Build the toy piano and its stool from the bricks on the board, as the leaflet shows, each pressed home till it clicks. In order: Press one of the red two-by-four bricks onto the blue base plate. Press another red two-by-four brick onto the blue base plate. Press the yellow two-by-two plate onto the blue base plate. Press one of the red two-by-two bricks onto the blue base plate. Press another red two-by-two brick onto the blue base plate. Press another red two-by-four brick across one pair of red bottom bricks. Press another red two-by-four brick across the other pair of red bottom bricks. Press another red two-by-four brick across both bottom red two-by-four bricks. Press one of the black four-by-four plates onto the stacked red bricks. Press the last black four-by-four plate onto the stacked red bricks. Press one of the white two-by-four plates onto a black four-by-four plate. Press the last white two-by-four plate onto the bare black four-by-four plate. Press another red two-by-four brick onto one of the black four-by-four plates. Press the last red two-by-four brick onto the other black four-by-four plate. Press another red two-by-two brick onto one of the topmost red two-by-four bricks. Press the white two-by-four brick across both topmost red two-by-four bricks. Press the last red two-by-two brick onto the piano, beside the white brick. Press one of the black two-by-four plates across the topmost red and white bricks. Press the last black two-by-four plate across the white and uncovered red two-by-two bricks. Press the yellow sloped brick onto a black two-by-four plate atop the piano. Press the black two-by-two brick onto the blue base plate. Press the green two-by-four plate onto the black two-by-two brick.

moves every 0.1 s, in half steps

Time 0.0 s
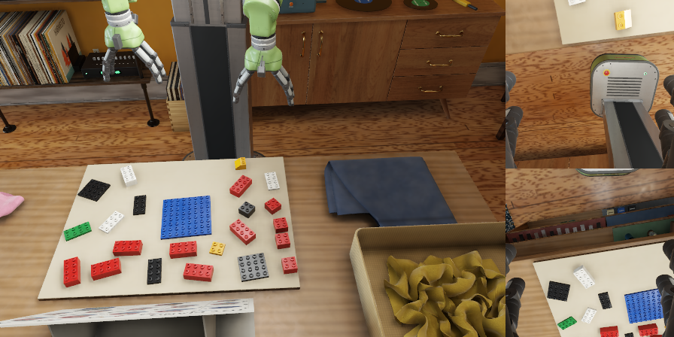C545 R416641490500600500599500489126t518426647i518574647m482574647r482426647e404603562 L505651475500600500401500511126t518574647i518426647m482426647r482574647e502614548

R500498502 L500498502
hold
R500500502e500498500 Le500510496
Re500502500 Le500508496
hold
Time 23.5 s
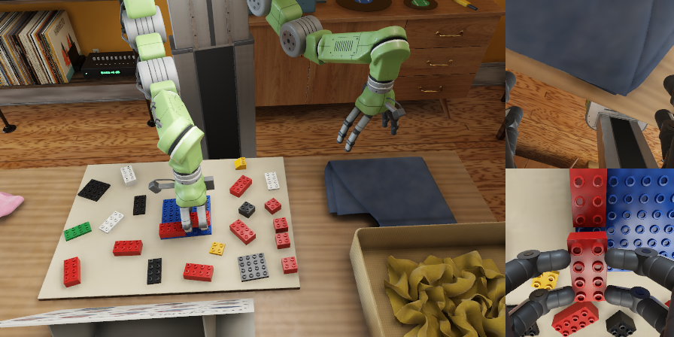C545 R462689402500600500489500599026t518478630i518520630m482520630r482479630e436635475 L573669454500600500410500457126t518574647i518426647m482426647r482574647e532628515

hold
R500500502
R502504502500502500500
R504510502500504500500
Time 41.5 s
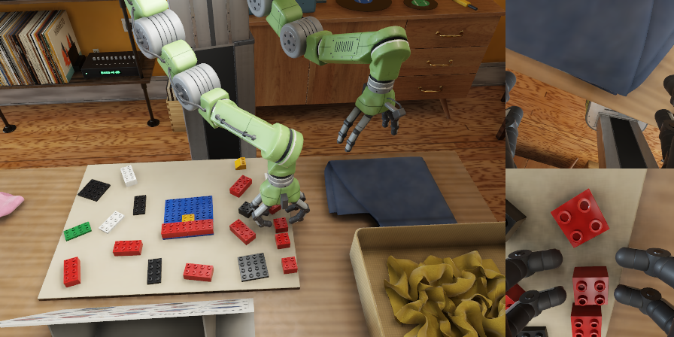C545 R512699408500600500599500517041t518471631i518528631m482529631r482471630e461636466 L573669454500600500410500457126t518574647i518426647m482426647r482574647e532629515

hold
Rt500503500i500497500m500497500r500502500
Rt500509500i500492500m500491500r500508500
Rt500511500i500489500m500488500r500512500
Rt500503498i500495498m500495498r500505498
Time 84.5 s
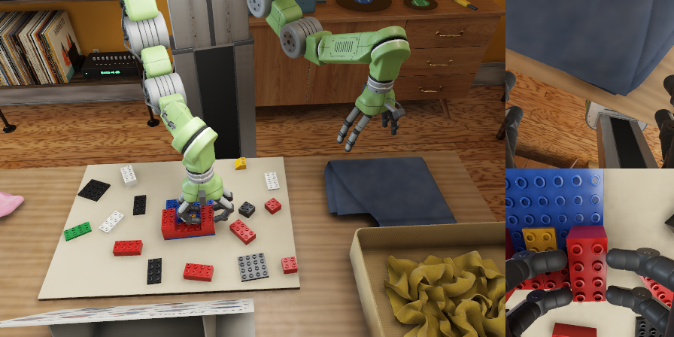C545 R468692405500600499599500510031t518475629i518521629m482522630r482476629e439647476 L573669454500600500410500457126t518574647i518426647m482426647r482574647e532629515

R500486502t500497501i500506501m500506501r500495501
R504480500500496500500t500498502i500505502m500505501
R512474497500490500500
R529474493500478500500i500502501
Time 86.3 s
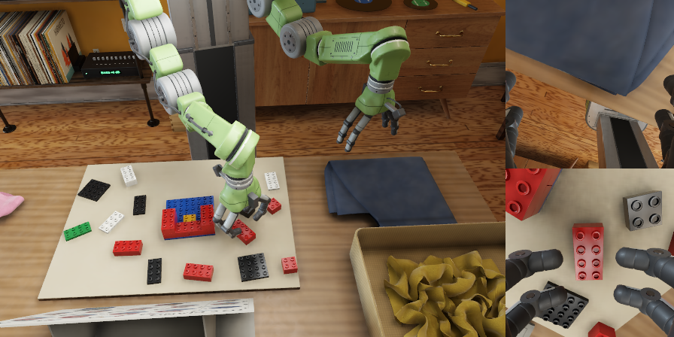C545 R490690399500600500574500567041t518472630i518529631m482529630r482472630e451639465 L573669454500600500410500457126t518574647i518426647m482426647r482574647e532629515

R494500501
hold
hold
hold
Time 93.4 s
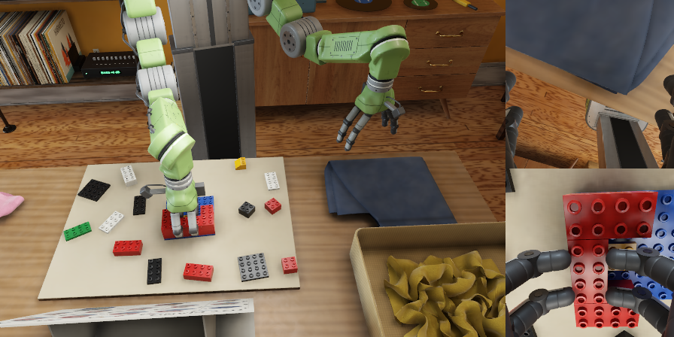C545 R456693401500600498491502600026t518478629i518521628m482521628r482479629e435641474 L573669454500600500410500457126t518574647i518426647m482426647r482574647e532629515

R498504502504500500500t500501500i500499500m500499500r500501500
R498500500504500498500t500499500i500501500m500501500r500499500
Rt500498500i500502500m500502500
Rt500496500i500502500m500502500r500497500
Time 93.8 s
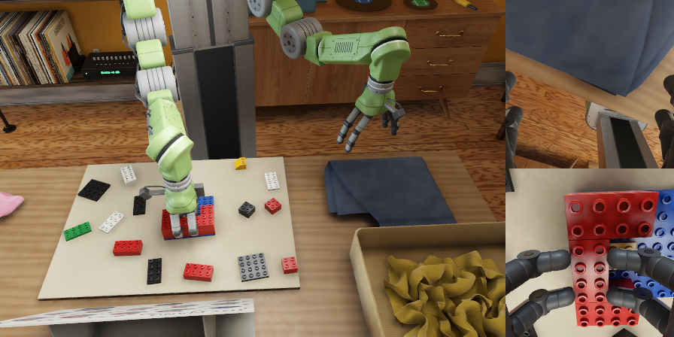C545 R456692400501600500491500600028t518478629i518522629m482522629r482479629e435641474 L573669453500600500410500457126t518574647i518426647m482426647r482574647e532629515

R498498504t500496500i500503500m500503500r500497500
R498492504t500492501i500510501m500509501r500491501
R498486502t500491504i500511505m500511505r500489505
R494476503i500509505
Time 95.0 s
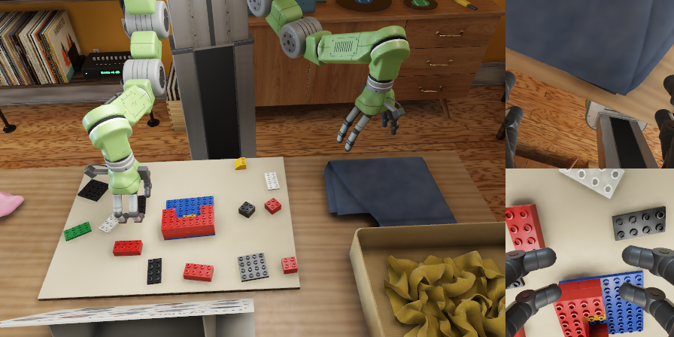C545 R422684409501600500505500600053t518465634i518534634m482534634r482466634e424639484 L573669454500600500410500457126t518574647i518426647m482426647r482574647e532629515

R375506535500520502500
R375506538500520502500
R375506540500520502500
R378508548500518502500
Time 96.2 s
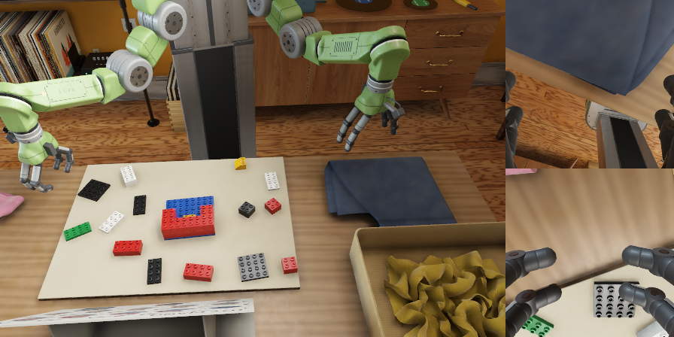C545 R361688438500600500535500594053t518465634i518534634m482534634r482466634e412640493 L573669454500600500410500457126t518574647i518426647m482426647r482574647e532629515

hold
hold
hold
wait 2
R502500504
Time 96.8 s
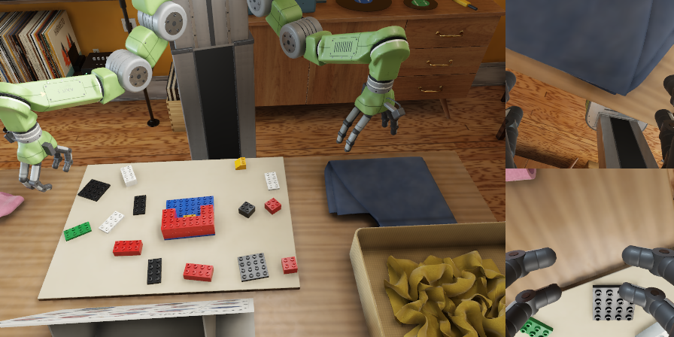C545 R360688438500600500535500594053t518465634i518534634m482534634r482466634e412640493 L573669454500600500410500457126t518574647i518426647m482426647r482574647e532629515

hold
hold
hold
B501504500
B503516500
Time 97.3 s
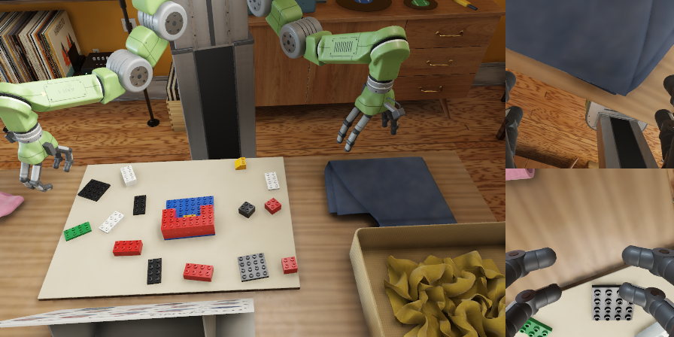C545 R361688438500600500535500594053t518465634i518534634m482534634r482466634e413640494 L573669454500600500410500457126t518574647i518426647m482426647r482574647e533629515

B506531499
B509543498
B510547498
B508543499
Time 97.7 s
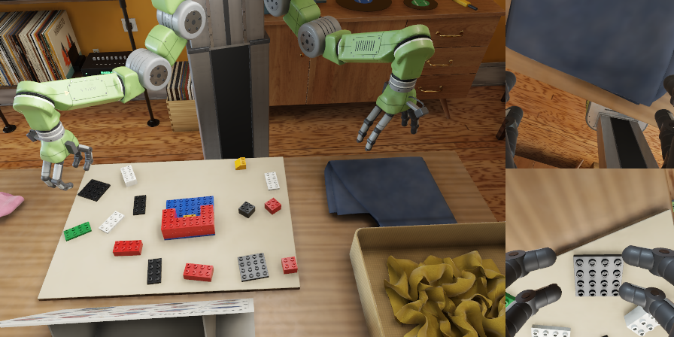C545 R377688439500600500535500594053t518465634i518534634m482534634r482466634e429640495 L590669454500600500409500458126t518574647i518426647m482426647r482574647e549629515

R498500500 B505530499
B503513500
hold
hold
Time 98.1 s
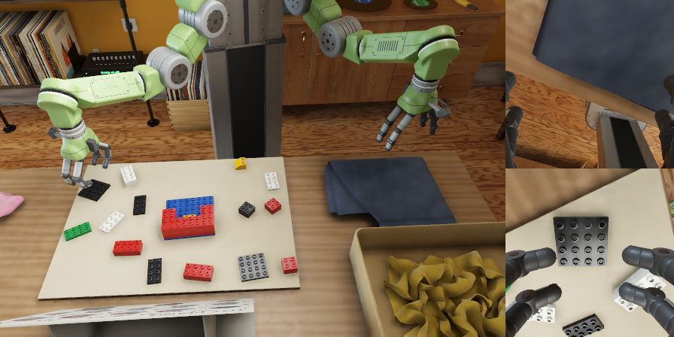C545 R386688440499600500535500594053t518465634i518534634m482534634r482466634e437640494 L599669454499600500409499458126t518574647i518426647m482426647r482574647e557629516

hold
hold
hold
hold
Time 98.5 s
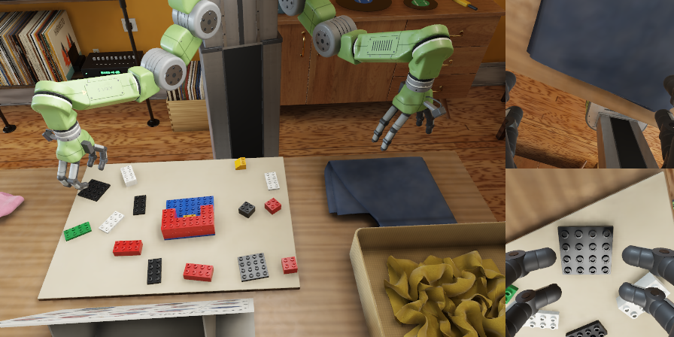C545 R385688439500600500535500594053t518465634i518534634m482534634r482466634e437640495 L597669454500600500409500458126t518574647i518426647m482426647r482574647e557629515

hold
hold
hold
R493526495500502498500
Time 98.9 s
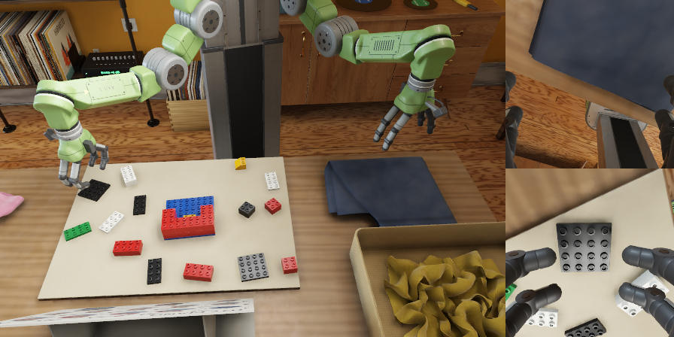C545 R385688440500600500535500594053t518465634i518534634m482534634r482466634e437640495 L597669454500600500409500458126t518574647i518426647m482426647r482574647e557629515

R493550491
R497556494
R500546498
R500534502
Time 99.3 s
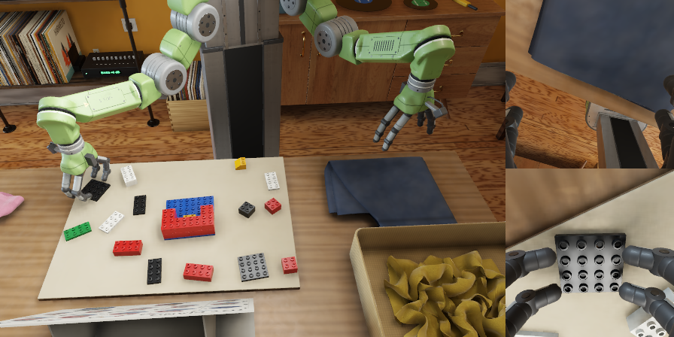C545 R384699438501600501536499593053t518465634i518534634m482534634r482466634e436644494 L597669454500600500409500458126t518574647i518426647m482426647r482574647e557629515

R500522502
Ri500500501m500501501
R500512504
Ri500501502
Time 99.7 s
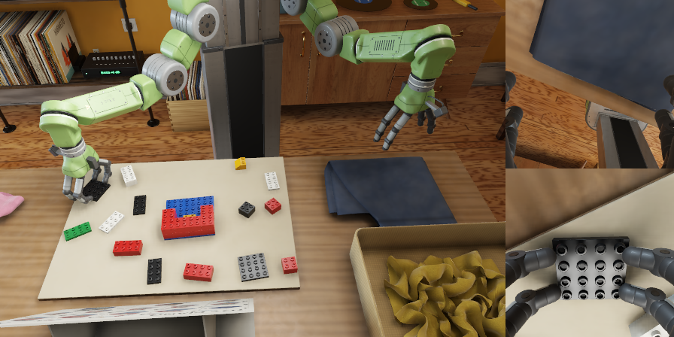C545 R384700438500600501536499593053t518466634i518534633m482533633r482466634e436644493 L598669454500600500409500458126t518574647i518426647m482426647r482574647e557629515

hold
Rt500502498i500500501m500498499r500502497
R500512502498500500500t500506497i500499500m500495498r500505496
hold
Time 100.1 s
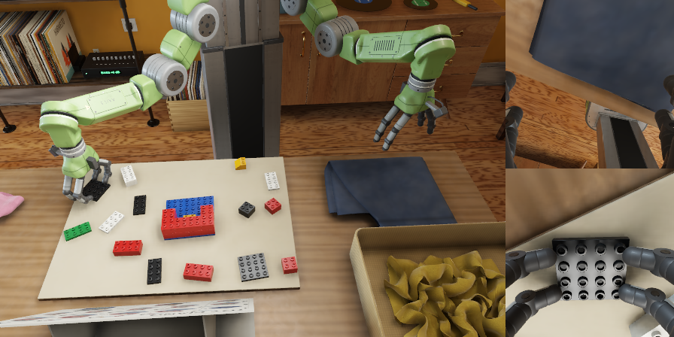C545 R384700438500600501536499593052t518466633i518535632m482533632r482466632e436644493 L598669454500600500409500458126t518574647i518426647m482426647r482574647e557629515

Rt500501500i500497500m500498500r500502500
Rt500503500i500492499m500493499r500505500
Rt500506499i500488498m500489498r500509498
Rt500508498i500487498m500488498r500511497
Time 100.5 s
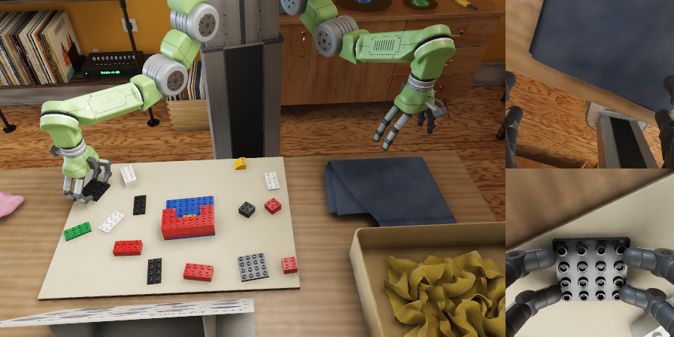C545 R384701438500600500536500593052t518466633i518534631m482533631r482467632e436644494 L598669454500600500409500458126t518574647i518426647m482426647r482574647e557629515

hold
R500508502i500488498
R500502502
R500496502
R502484500
R508470495
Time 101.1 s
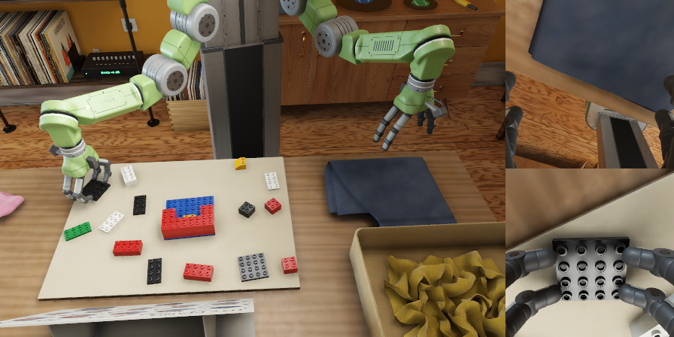C545 R384699438500600500536500593052t518466633i518534632m482533632r482466633e436644494 L597669454500600500409500458126t518574647i518426647m482426647r482574647e557629515

R526460479500496500500
R549456463500490500500
R573462447500484500500
R592470437500480500500
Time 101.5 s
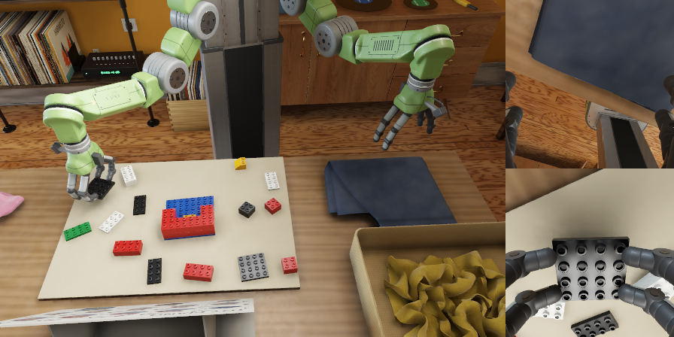C545 R394691430500600500530500595052t518466633i518534632m482533632r482466633e438641492 L597669454500600500409500458126t518574647i518426647m482426647r482574647e557629515

R602472436500476498500
R607472439500474498500
R609472445500472498500
R611474449498472498500
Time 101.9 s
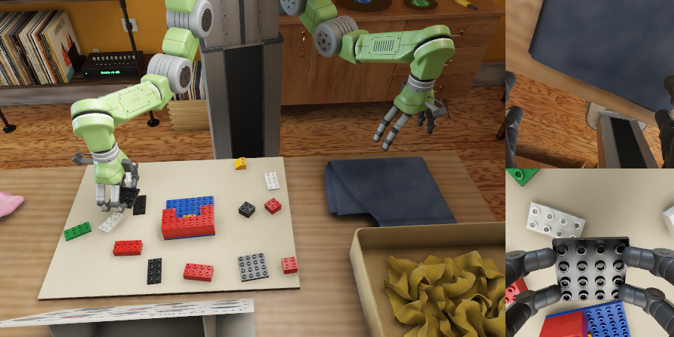C545 R416686417499600501512499599052t518466633i518534632m482533632r482466633e442639487 L597669454500600500409500458126t518574647i518426647m482426647r482574647e557629515

R614482453498474498500
R614490455500476498500
R597504462500480498500
R575516470500486498500
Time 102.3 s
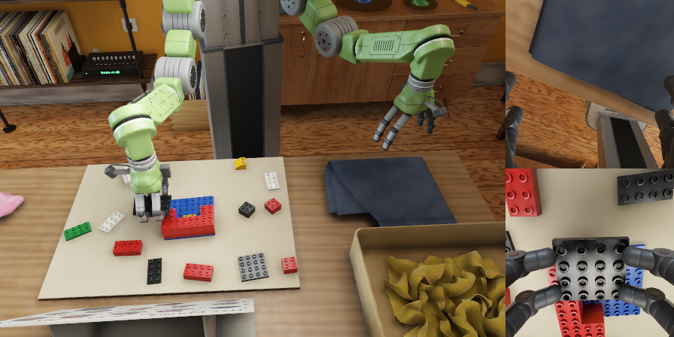C545 R439684407499600501494499600052t518466633i518534632m482533632r482466633e447638481 L597669454500600500409500458126t518574647i518426647m482426647r482574647e557629515

R552516481498492498500
R531508489498494498500
R514504499
hold
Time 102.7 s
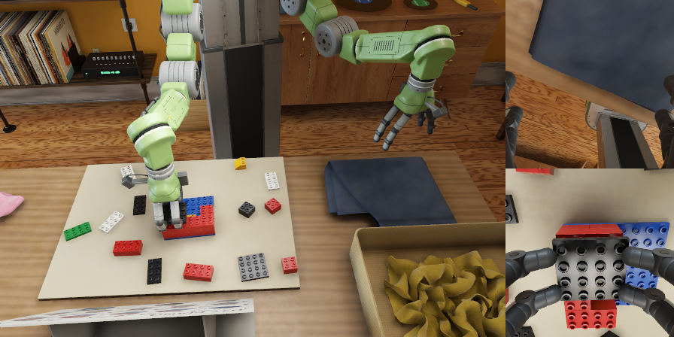C545 R447686404500600500489500599052t518466633i518534632m482533632r482466633e449639479 L597669454500600500409500458126t518574647i518426647m482426647r482574647e557629515

hold
hold
R498502498
R498506496502500502500
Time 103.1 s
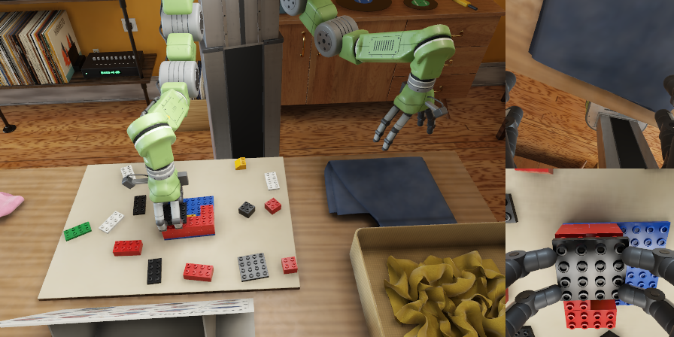C545 R447687404500600500489500599052t518466633i518534632m482533632r482466633e449639479 L597669454500600500409500458126t518574647i518426647m482426647r482574647e557629515

R498506498
R500506502
R500506504
R500508502
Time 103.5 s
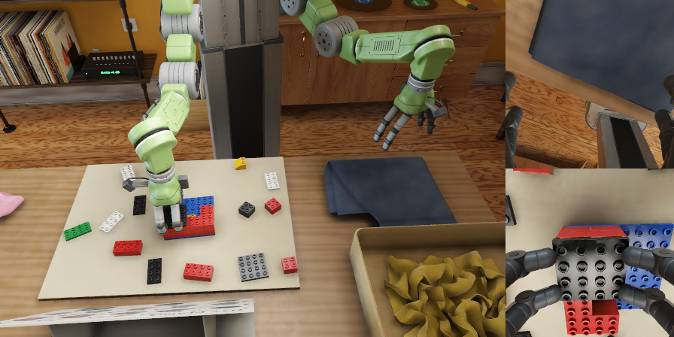C545 R447688403499600501489499599052t518466633i518534632m482533632r482466633e449639479 L597669454500600500409500458126t518574647i518426647m482426647r482574647e557629515

R498518502502500500500
R498530504504500500500
R499544506508500501500
R499552506510500501500
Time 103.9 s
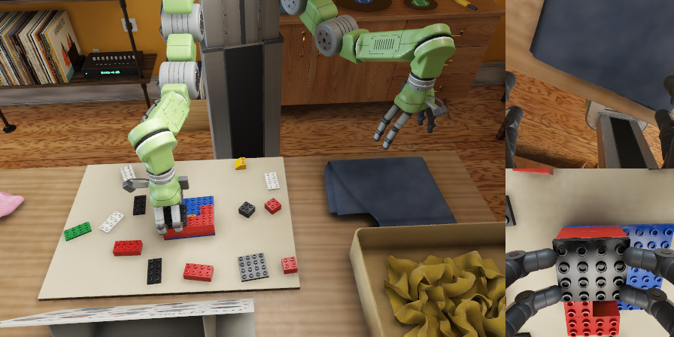C545 R447689403499600502489498599052t518467632i518535631m482534631r482467631e449639477 L598669455500600500409499458126t518574647i518426647m482426647r482574647e557629515

R499554508510500499500
hold
hold
R499524506500500500500
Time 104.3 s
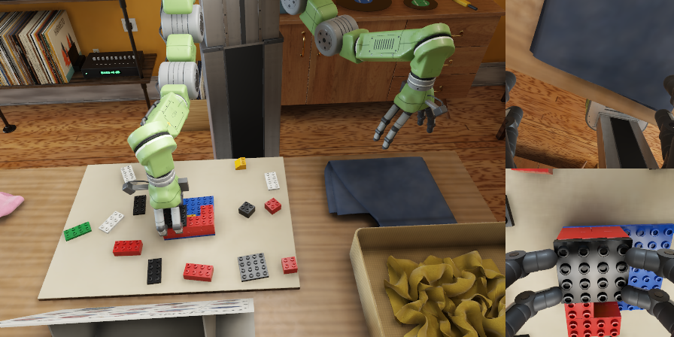C545 R447689403499600504489496599053t518467631i518536630m482535630r482467630e449639475 L598669455500600499409499458126t518574647i518426647m482426647r482574647e557629515

R496500502496500500500
R498492500496500498500
R498490500
R498490502498500500500
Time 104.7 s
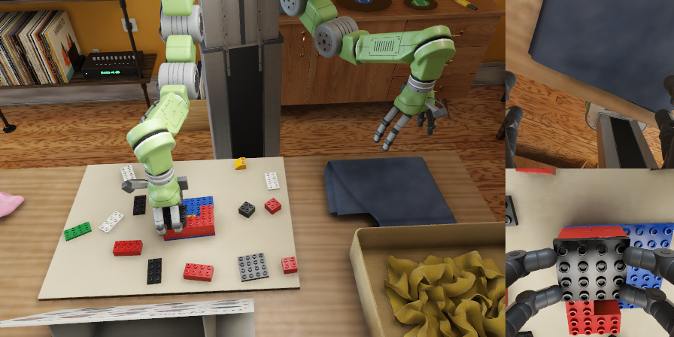C545 R447688402500600502489498599052t518467633i518534632m482533632r482467632e449639477 L597669454500600500409500458126t518574647i518426647m482426647r482574647e557629515

hold
hold
hold
R502502502500498500500
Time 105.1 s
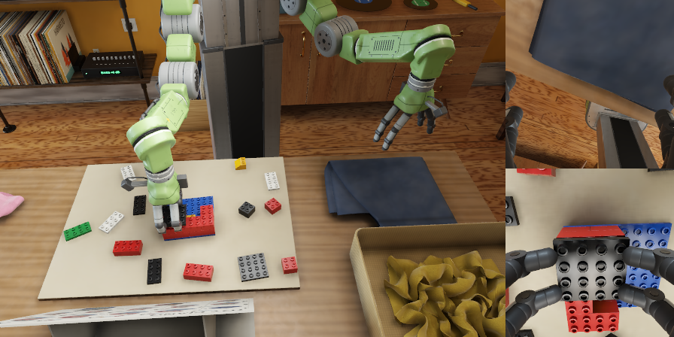C545 R447687403499600501489499599052t518467633i518534632m482533632r482467633e449639478 L597669454500600500409500458126t518574647i518426647m482426647r482574647e557629515

R502506502502498502500
R502508502502498502500
R500508502
R500518504
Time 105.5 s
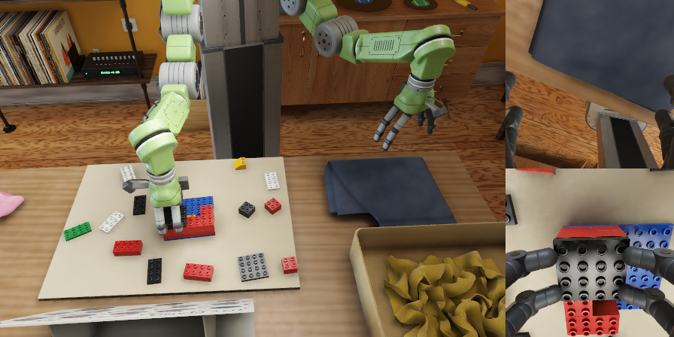C545 R447688403498600502488497599052t518467633i518534632m482533632r482467633e449639477 L597669454500600500409500458126t518574647i518426647m482426647r482574647e557629515

R500530504504500500500
R501540506508500499500
R499550508510500501500
R499546508510500499500
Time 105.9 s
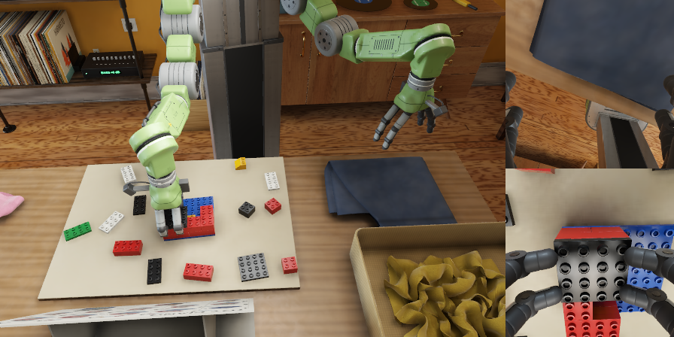C545 R447690402498600504488496599052t518467632i518536631m482534631r482467631e449639475 L598669455500600500409499458126t518574647i518426647m482426647r482574647e557629515

R499544510508500499500
hold
hold
R499520508500500498500t500503500i500493499m500493499r500505500
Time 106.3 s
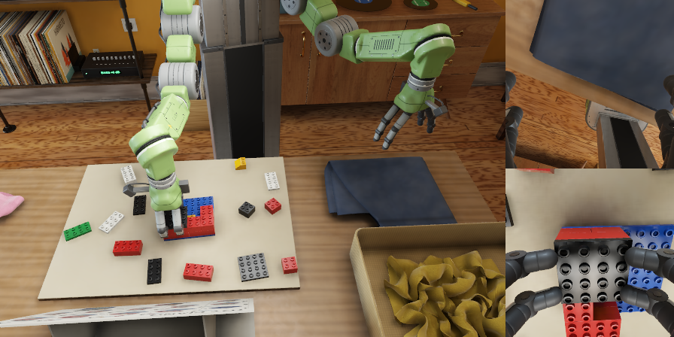C545 R447690403498600505488495599053t518467631i518536631m482534631r482467630e449638475 L598669455500600500409499458126t518574647i518426647m482426647r482574647e557629515

R498500504494500499500t500501500i500499500m500499500r500501500
R500496502t500500501i500501502m500501502r500500502
R500492502t500499501i500503503m500503503r500499502
R500490504t500497503i500503504m500503504r500497504
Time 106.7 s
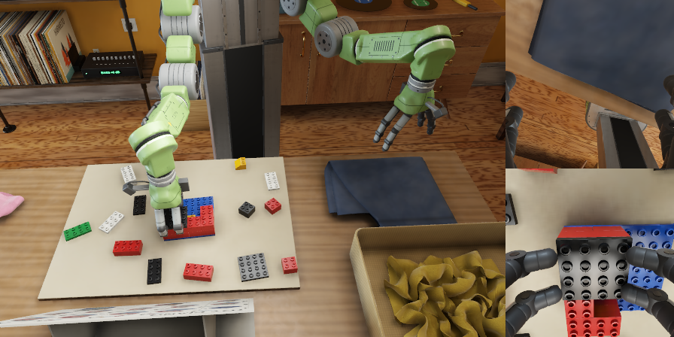C545 R447689402499600503488497599055t518466632i518538633m482536633r482466632e449639477 L597669454500600500409500458126t518574647i518426647m482426647r482574647e557629515

R498490504t500496505i500503505m500503504r500497504
R498490504t500496507i500503506m500504506r500495507
R498490502t500497505i500501505m500502505
R500490500i500499503
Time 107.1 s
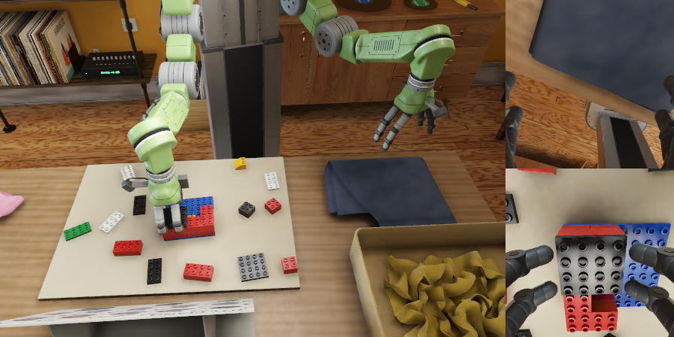C545 R447687403499600502488497599064t518462640i518541639m482540639r482461639e449638477 L597669454500600500409500458126t518574647i518426647m482426647r482574647e557629515

R500490500m500499501
R500486502
R502482502i500499500
R510478497
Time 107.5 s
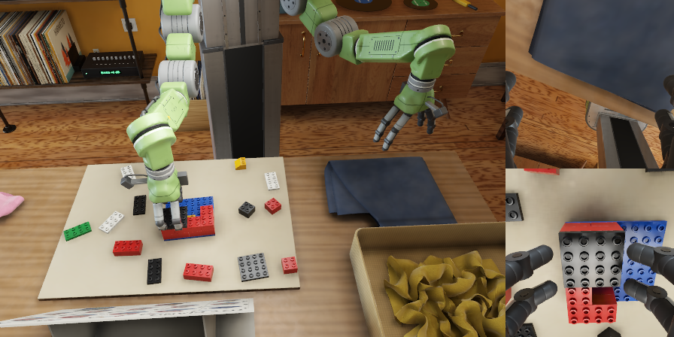C545 R447684402499600502488497599062t518462640i518540640m482539640r482461640e449637477 L597669454500600500409500458126t518574647i518426647m482426647r482574647e557629515

R521480490
R540486478
R561492466498498498500
R580496456
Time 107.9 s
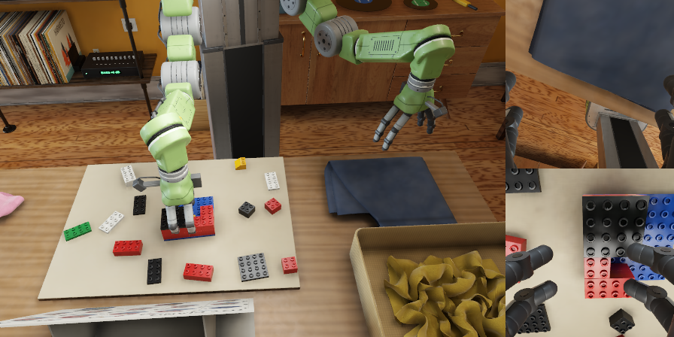C545 R458681396499600502487498599062t518462640i518539640m482539640r482461640e452635472 L597669454500600500409500458126t518574647i518426647m482426647r482574647e557629515

R591502449498496500500
R595510446
R595516448498496498500
R593522449496496496500
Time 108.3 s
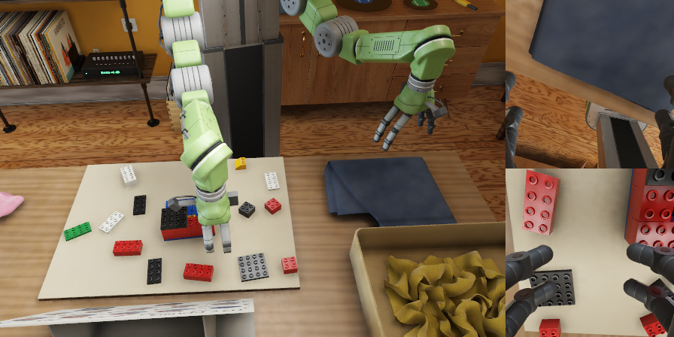C545 R478684385499600502484498599062t518461640i518539640m482539640r482461640e460632460 L597669454500600500409500458126t518574647i518426647m482426647r482574647e557629515

R590526451
R578524458496498498500
R563520466
R542514478
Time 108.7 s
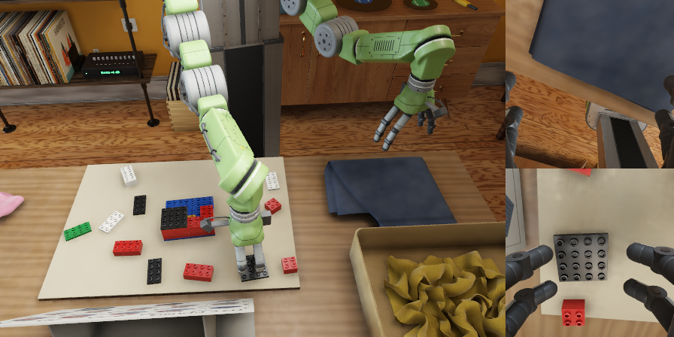C545 R494689376499600501483498599062t518461640i518539640m482539640r482461640e469626449 L598669454500600500409500458126t518574647i518426647m482426647r482574647e557629516

R525508487
R512502495
R502498500498500498500
hold
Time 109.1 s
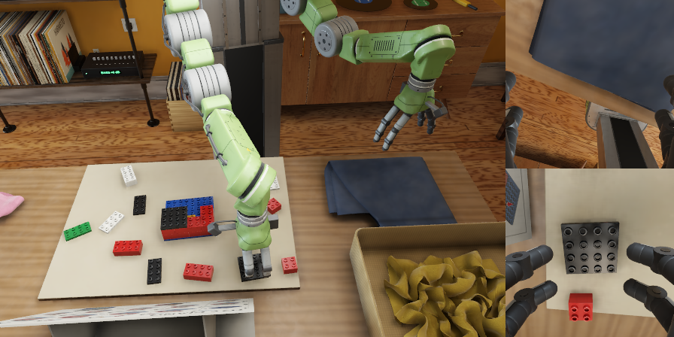C545 R496690375499600501483499599062t518461640i518539640m482539640r482461640e471625447 L598669454500600500409500458126t518574647i518426647m482426647r482574647e557629516

R496500502
hold
hold
R498502502t500503495i500495494m500495494r500505494
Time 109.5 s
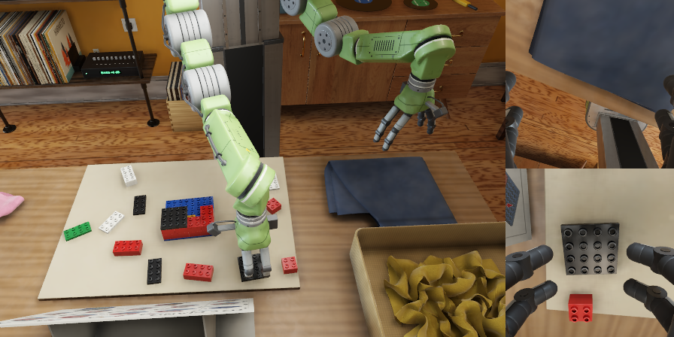C545 R496690375500600500483500599062t518462640i518539640m482539640r482461640e471625448 L598669454500600500409500458126t518574647i518426647m482426647r482574647e557629515

R498504502t500505498i500495499m500495499r500505499
R498506502t500510498i500486497m500486497r500514497
R498510502t500501499i500499498m500499498r500501498
R498514502t500501500i500496498m500495498r500505498
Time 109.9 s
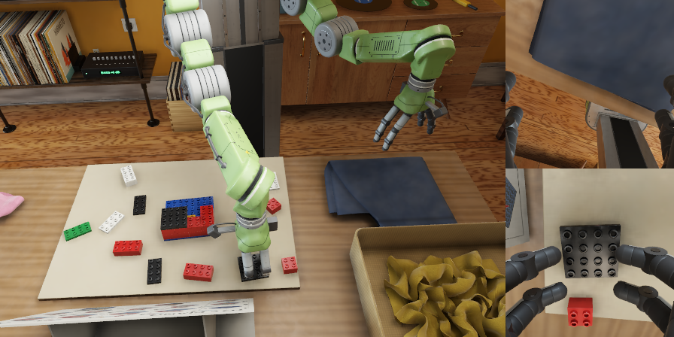C545 R496692375500600500483500599046t518468636i518530636m482530636r482470636e471625448 L598669454500600500409500458126t518574647i518426647m482426647r482574647e557629515

R498514502t500505499i500490496m500490496r500510496
R498514502500498498500t500498498i500504499m500504499r500496499
R498518504t500500499i500500499m500501499r500499499
R498526504t500495498i500509500m500509500r500491500
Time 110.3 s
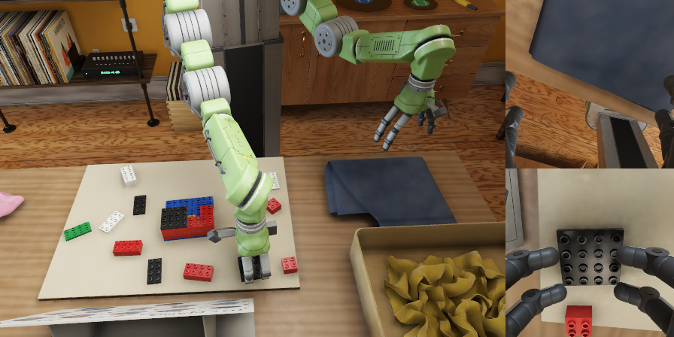C545 R496696375500600501482500598046t518468635i518530634m482530634r482470634e471626447 L598669454500600500409500458126t518574647i518426647m482426647r482574647e557629515

R498530502t500497499
R498526502
R498518502m500502500r500498500
hold
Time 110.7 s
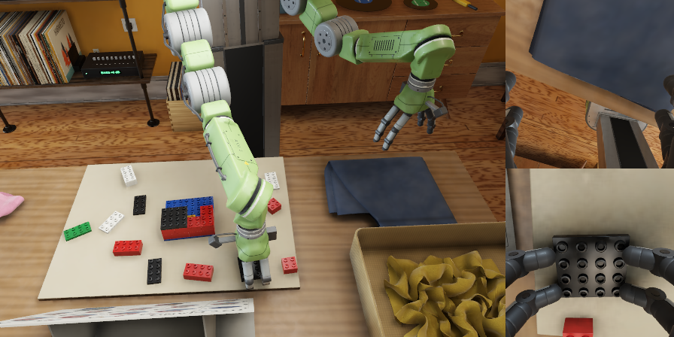C545 R496700375500600500482500598053t518465634i518534633m482534633r482466634e471626447 L598669454500600500409500458126t518574647i518426647m482426647r482574647e557629515

R498510504m500501501
Ri500501502
Rm500502502
Rt500503498i500500501m500500501r500502497
Rt500506497i500499500m500499500r500505497
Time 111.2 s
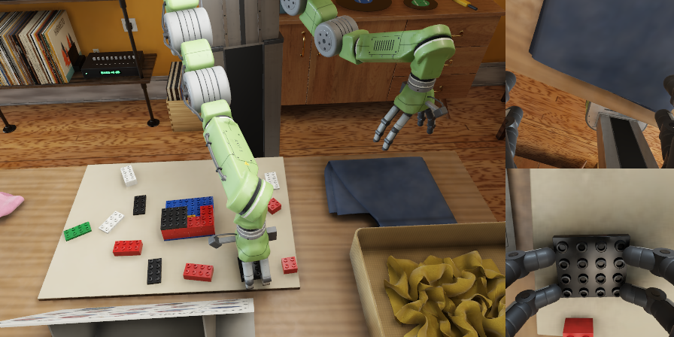C545 R496700374500600501482499598053t518466634i518534633m482534633r482466633e471626446 L598669454500600500409500458126t518574647i518426647m482426647r482574647e557629515

hold
Rt500501500i500497500m500497500r500501500
Rt500501500i500493499m500493499r500504499
hold
